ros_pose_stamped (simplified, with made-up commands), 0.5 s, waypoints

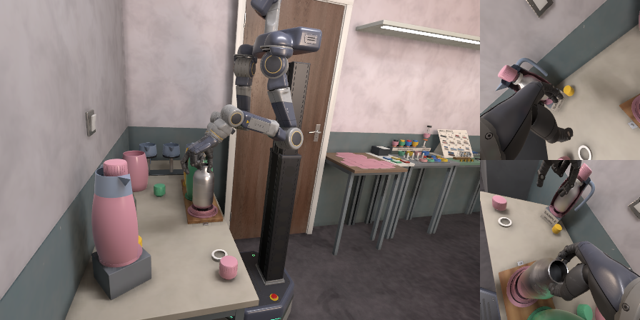R 326 79 252, 0 1 -100, 76 65 1, 44, tips 16 17 124, 24 77 125, 6 75 125, -10 43 56, -22 42 51. L 380 305 312, 0 0 -100, -100 -1 0, 64, tips 15 -7 124, 24 -86 125, 7 -86 125, -10 -40 66, -21 -39 60. Base. Camera 492 1215 635, -27 -92 -29, -96 26 8
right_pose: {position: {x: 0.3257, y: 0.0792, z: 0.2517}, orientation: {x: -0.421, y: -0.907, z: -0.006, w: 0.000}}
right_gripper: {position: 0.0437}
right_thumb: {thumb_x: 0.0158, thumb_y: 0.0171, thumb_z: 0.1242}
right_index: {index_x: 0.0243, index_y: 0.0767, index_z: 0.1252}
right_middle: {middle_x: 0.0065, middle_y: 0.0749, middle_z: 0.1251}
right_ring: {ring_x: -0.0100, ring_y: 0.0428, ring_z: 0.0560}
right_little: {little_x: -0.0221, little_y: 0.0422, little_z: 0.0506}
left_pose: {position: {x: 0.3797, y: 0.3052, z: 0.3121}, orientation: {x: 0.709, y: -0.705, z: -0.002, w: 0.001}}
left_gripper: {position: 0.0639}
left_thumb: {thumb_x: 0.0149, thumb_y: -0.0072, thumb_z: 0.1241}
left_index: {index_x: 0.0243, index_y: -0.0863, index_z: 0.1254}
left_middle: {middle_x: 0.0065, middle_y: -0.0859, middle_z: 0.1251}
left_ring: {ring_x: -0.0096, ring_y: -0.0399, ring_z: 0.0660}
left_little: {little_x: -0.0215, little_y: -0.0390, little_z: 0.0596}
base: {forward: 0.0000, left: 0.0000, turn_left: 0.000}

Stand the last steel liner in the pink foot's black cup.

right_pose: {position: {x: 0.3254, y: 0.0790, z: 0.2507}, orientation: {x: -0.421, y: -0.907, z: -0.006, w: 0.001}}
right_gripper: {position: 0.0499}
right_thumb: {thumb_x: 0.0156, thumb_y: 0.0135, thumb_z: 0.1243}
right_index: {index_x: 0.0245, index_y: 0.0808, index_z: 0.1253}
right_middle: {middle_x: 0.0065, middle_y: 0.0786, middle_z: 0.1251}
right_ring: {ring_x: -0.0101, ring_y: 0.0430, ring_z: 0.0560}
right_little: {little_x: -0.0217, little_y: 0.0422, little_z: 0.0505}
left_pose: {position: {x: 0.3796, y: 0.3051, z: 0.3123}, orientation: {x: 0.709, y: -0.705, z: -0.002, w: 0.001}}
left_gripper: {position: 0.0641}
left_thumb: {thumb_x: 0.0150, thumb_y: -0.0070, thumb_z: 0.1241}
left_index: {index_x: 0.0242, index_y: -0.0865, index_z: 0.1254}
left_middle: {middle_x: 0.0065, middle_y: -0.0853, middle_z: 0.1251}
left_ring: {ring_x: -0.0096, ring_y: -0.0398, ring_z: 0.0660}
left_little: {little_x: -0.0213, little_y: -0.0390, little_z: 0.0597}
